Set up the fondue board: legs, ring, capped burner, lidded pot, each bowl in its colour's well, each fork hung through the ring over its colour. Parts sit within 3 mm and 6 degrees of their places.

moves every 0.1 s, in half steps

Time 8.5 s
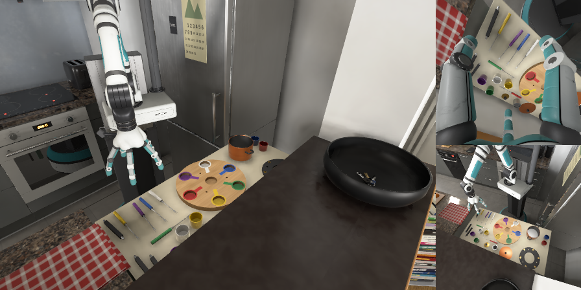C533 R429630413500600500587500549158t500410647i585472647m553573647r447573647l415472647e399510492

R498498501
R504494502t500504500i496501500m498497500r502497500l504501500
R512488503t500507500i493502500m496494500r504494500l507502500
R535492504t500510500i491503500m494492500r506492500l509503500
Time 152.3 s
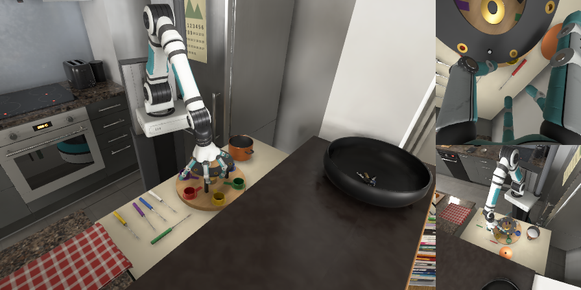C533 R493658431515599498545491411072t500456646i612464630m526536646r474535646l387463629e445525496

R465510446507568500500
R465512449508568501500
R463514450508568501500
R463514450507568500500
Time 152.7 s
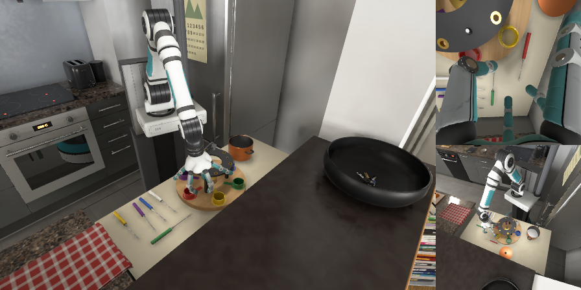C533 R486661420513599497494498400072t500456646i612464630m526536646r474535646l387463629e445528488

R462516451507568500500
R461516454506568501500
R460516455506568501500
R458518456507568500500
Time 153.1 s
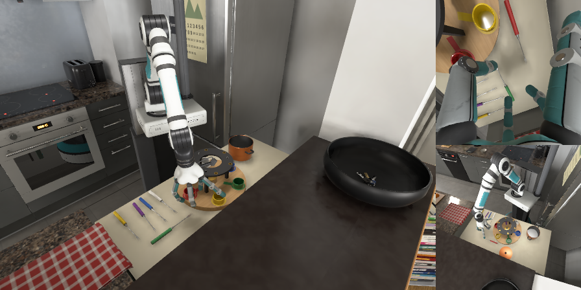C533 R477665409511599496444503417072t500456646i612464630m526536646r474535646l387463629e444532480

R458520459507568500500
R456522460506568501500
R455522463507566502500
R455522466507566502500
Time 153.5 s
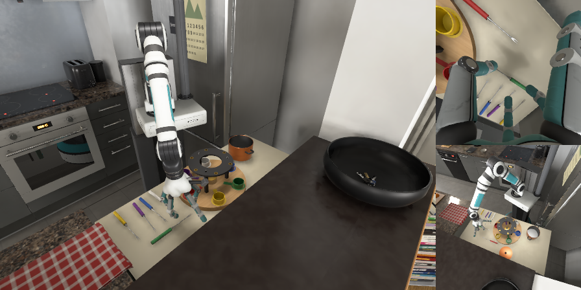C533 R468670400509600497410507456072t500456646i612464630m526536646r474535646l387463629e442537473

R455524466506568501500
R452526468506570501500
R451530471506568501500
R450532472507568502500
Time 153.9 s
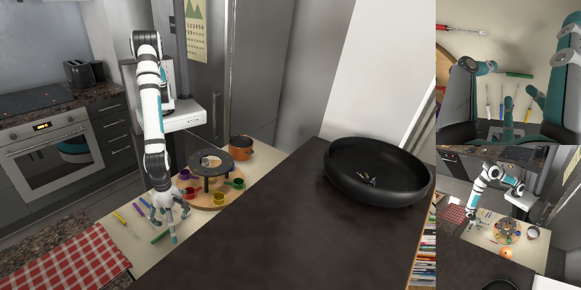C533 R458676392507600498401507508072t500456646i612464630m526536646r474535646l387463629e439543466

R449536475507568502500
R450540480507566502500
R451544484508562504500
R456548488508554504500
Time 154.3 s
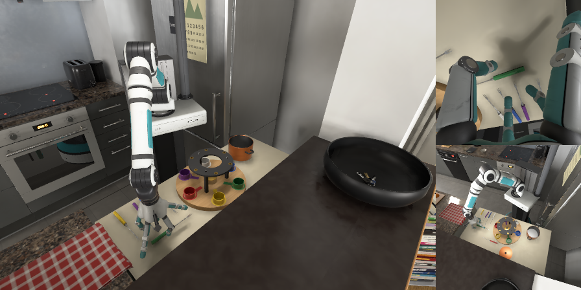C533 R446685387505600502417503556072t500456646i612464630m526536646r474535646l387463629e435551458

R471542494505534504500
R484532499501516502500
R496516501500506500500
hold
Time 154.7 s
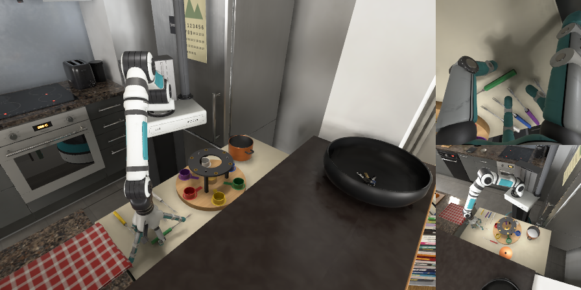C533 R442693386504600504428500569072t500456646i612464630m526536646r474535646l387463629e433556454

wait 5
R501498502
hold
R500498503
R500498503
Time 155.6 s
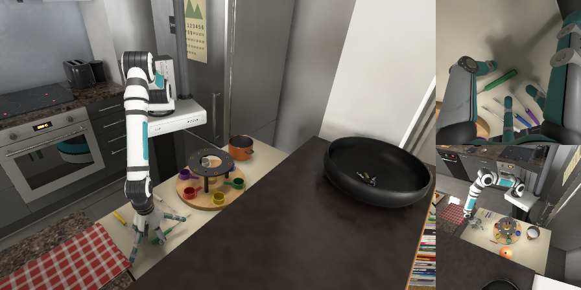C533 R443693387504600504428500569072t500456646i612464630m526536646r474535646l387463629e433556454

hold
Rt500501500i501500499m499499500r501499500
R497506502t500504500m497497500r503496500
R498516504t500504500
R498524504t500504500m497497500r503496500
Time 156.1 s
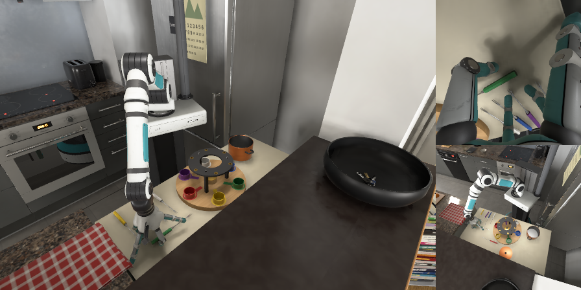C533 R442695387504600504428500569065t500459646i611464631m524533646r477532646l387463629e433557453

R498526501500500503500t500504500m498497500r503496500
R498520501t500504500m498497500r503496500
R500512503t500504500m498497500r503496500
R500504503499500498500t500504500m498497500r503496500
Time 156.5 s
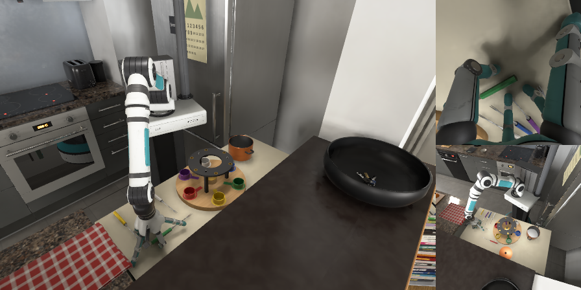C533 R442699387503600504428499569056t500464646i611464631m522530646r480528646l387463629e434560451

R500502503t500504500m498497500
Rt500504500r503497500
Rt500504500m498497500r503496500
Rt500504500m498497501
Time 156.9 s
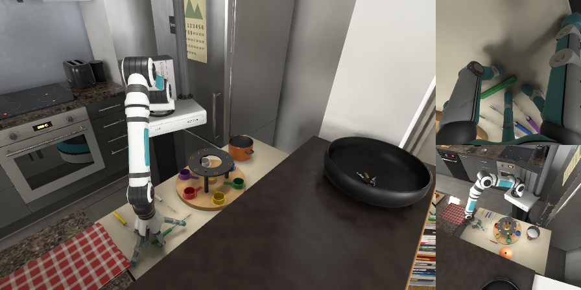C533 R442699387503600504428500569047t500469646i611464631m520528646r483524646l387463629e434560451

Rt500504500r502496500
R500498503t500504500m498497501r503496500
R500492503t500504500m498497500r503496500
R500484503t500504500m497496500r503496500
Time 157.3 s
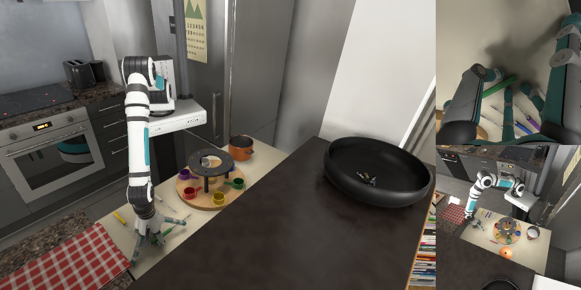C533 R442698387503600504428500569038t500474646i611464631m518525647r486519647l387463629e434559452

R500470503t500504500m497496500r503496500
R495448506t500504500m497496500r503496500
R488426511t500504500m497496500r503496500
R483408517t500504500m497496500r503496500
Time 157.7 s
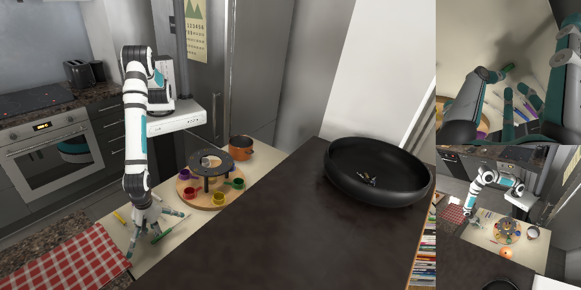C533 R441685388503600503428500569027t500479646i611464631m515521647r489515647l387463629e432552457

R477398522t500504500m497496500r503496500
R472394526t500504500m497496500r503496500
R471394529t500504500m497496500r503496500
R471396529t500504500m497496500r503495500
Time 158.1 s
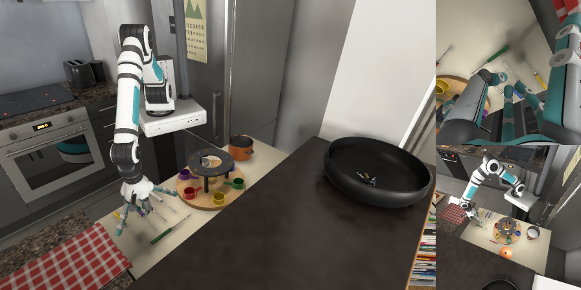C533 R435662394504600503428500569016t500484646i611464631m512516647r492510647l387463629e429538470

R469400528t500504501m497495500r503495500
R470410527t500504500m497495499r504495499
R476426525t500505500m497495500r505494502
R481452519t500506500m497496500
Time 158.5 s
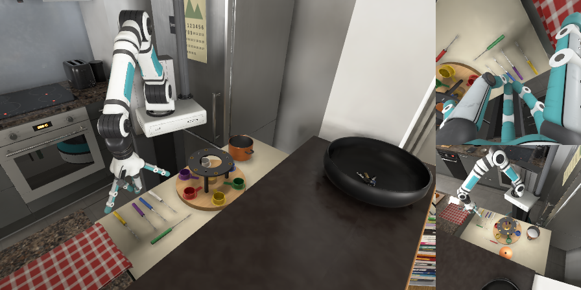C533 R429644399504600503428500569005t500490647i611464631m509511647r495506650l387463629e427528483

R487474512t500505500m496496500
R493490508t500505500m496495499
Rm495494500
Rt500504499m494494501
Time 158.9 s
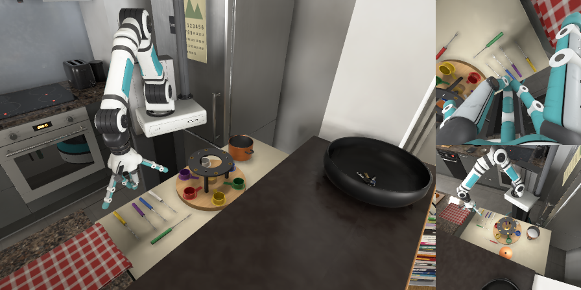C533 R428642401503600504428500569000t500493648i611464631m508508649r496504650l387463629e426527486

Rt500506497i501499499m495496497r504496497l501501501
R498498501i499500500l503501503
Ri499500501l504501503 B499500500
Rt500505497m496497496r504497498l504501503 B493498500
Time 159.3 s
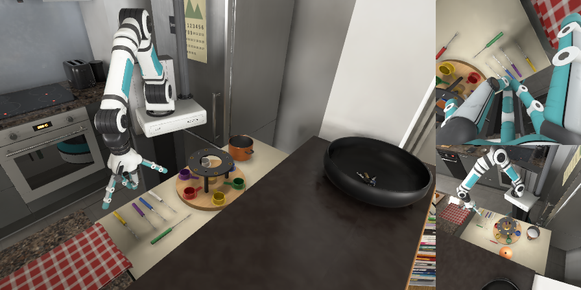C533 R428642401503600504428500569000t500493648i610464631m508507648r496504650l391464632e426527486

Ri496501503 B483495500
Ri498501502l503501503 B472491500
Rt500505497i498501502l504501503 B462488500
Ri497501502l505502504 B454486501
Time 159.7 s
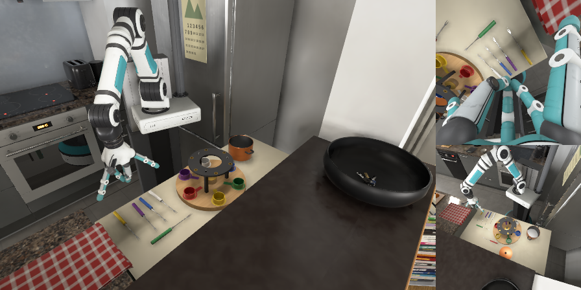C533 R417642411503600504428500569000t500493647i608465634m508506648r496504650l395466636e417527494

Rt500504497i498501501l502501502 B447484501
Ri499500501r504498498l502501502 B443482500
Ri496501502 B440481500
Ri496501503l499500499 B439480500
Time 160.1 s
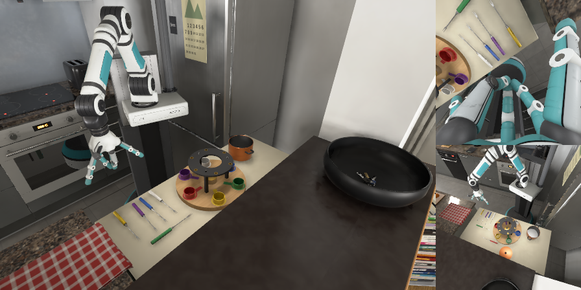C533 R398642429503600504428500569000t500493647i604466637m508506648r496503650l397467638e399527512

Rt500504497i498501502 B439480500
Ri499500501l499499499 B441482501
Rm496497497l501500501 B446483501
Ri501500499r504499499 B452485500
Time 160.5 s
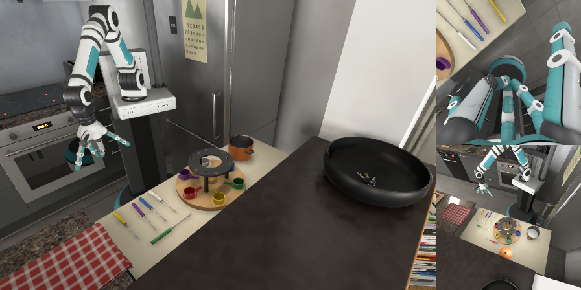C533 R379642448504600504428500569000t500492647i602467638m508506647r496503649l395466636e379527531

Rt500504498i501500499l501500500 B459487500
Ri500500499m496498498r503500499l498499498 B468490500
Rt500503498i498500501l498499498 B478493500
Rl502501501 B489497500
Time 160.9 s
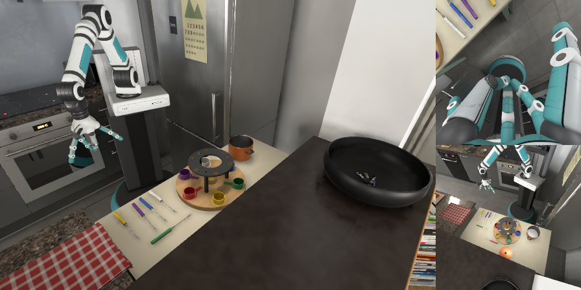C533 R369642457504600503428500569000t500492647i602467638m508505647r496503650l395466636e367527541

Rl503501502
hold
hold
Rm497498498r503500499
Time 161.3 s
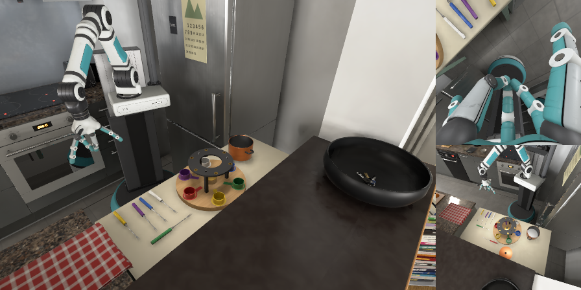C533 R370642457503600504428500569000t500492647i601467638m508505647r496503650l398467638e367527542

hold
Rr503501498
hold
Rt500503498
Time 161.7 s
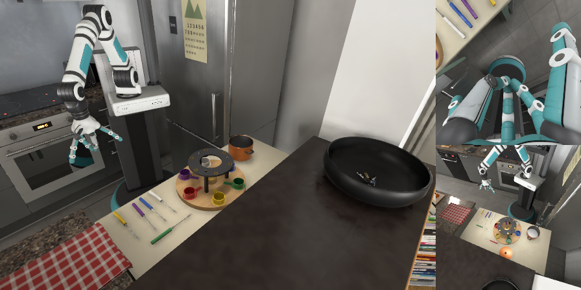C533 R369642457503600504428500569000t500493646i601467638m508505646r496505650l398467638e367527542

hold
hold
R496484505
R490468510
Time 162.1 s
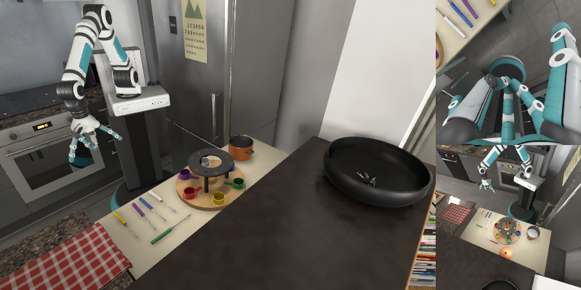C533 R369640457503600504428500569000t500493645i601467638m508505646r495506649l398467638e367527543

R477448522t500502499
R463434537
R448426551
R436426562t500503499
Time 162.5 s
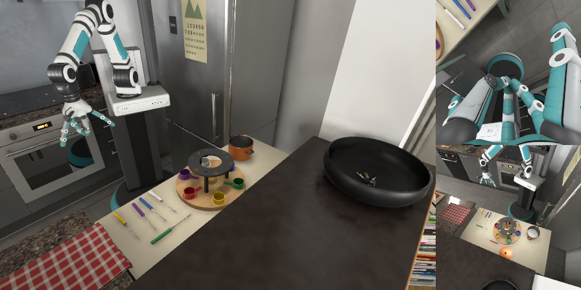C533 R360626466504600503428500569000t500493645i601467638m508505646r495506649l398467638e365522555

R428432568
R425442570
R430460567
R440480557r504498500
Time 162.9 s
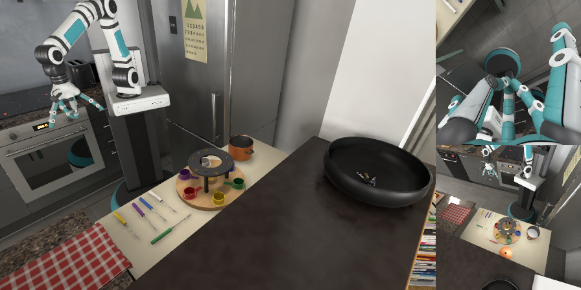C533 R344615481504600503428501569000t500494646i601467638m508505646r495506650l398467638e364518571

R460504537
R480518517
R494514505
R498504501t500503499m496498499r504497498
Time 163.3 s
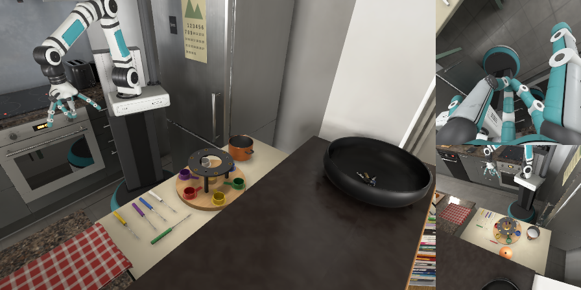C533 R340617485504600504428500569000t500494646i601467638m508505646r496506651l398467638e364518573

hold
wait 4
R499500498m497499498
hold
hold
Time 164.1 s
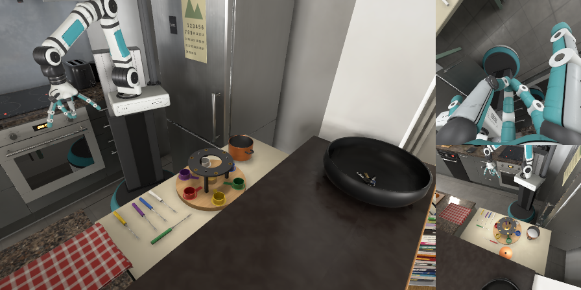C533 R340617484503600504428500569000t500494646i601467638m508505647r496506651l398467638e364518573

hold
R500504503
R498516501e500518500
R498532501t500503498e500536500
R500544500e500544500
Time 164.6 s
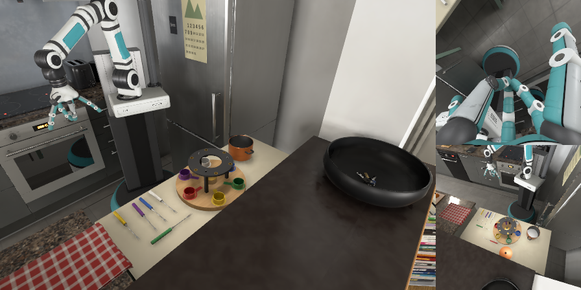C533 R340622484503600504428500569000t500494646i601467638m508505647r496506651l398467638e364521573

R500544500e500542500
R500536500e501540502
R498522501e501530504
Rt500504499
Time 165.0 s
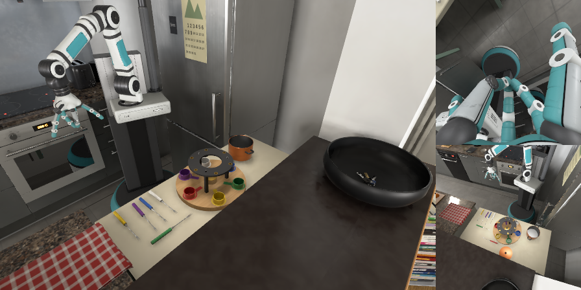C533 R340630484503600504428500569000t500494646i601467638m508505647r496506651l398467638e364530573

hold
Rr503498497
R501500502t500503498r503498497
Rr503497497
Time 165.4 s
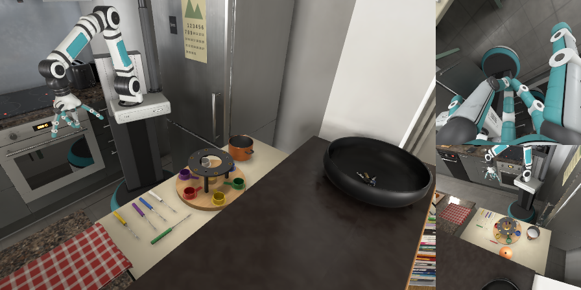C533 R340630484503600504428500569000t500495647i601467638m509505647r496506650l398467638e364530573

Rr503498497 B502499500
B507496500
B514491500
B522485500
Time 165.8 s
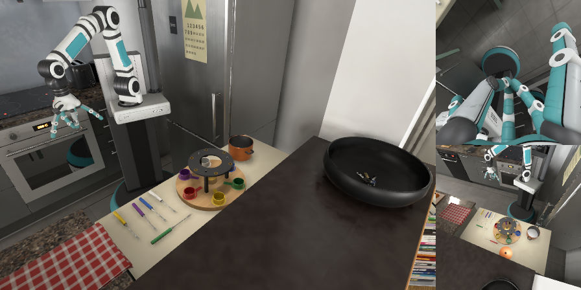C533 R340629482503600503428500569000t500495646i601467638m508505647r496507650l398467638e364530570

B530480500
B537476500
B543473500
B547470500
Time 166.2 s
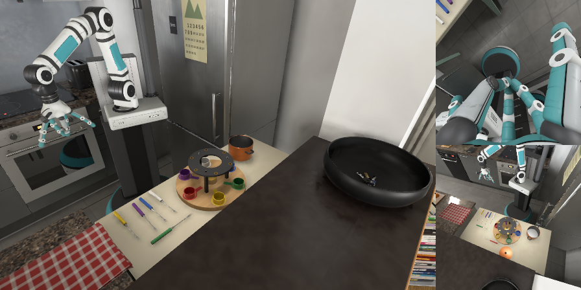C533 R339630463503600503428500569000t500495646i601467638m508505647r496508650l398467638e363530551

Rr504496499 B551468499
B554466499
R499500498r504496498 B555464500
B555464500
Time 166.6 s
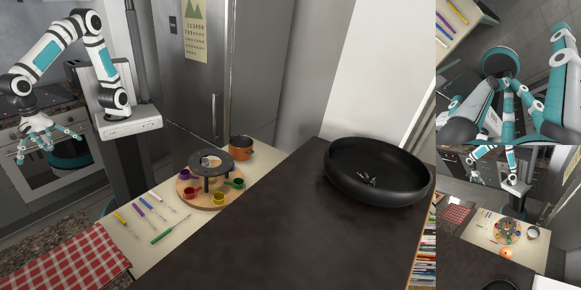C533 R337630434503600504428500569000t500495646i601467638m508505647r496507651l398467638e361530523

B554465500
Rr504497498 B552467500
B549469500
B545471500
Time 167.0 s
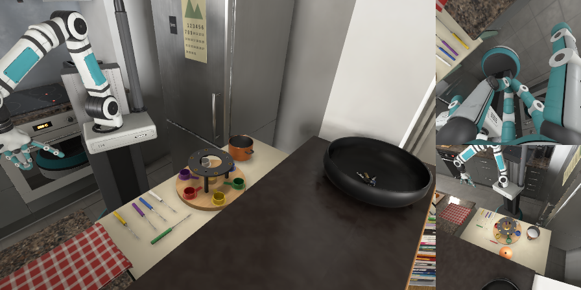C533 R335630406503600504428500569000t500495646i601467638m508505647r496507651l398467638e359530495

B540474500
B533478500
B526483499
B519488499
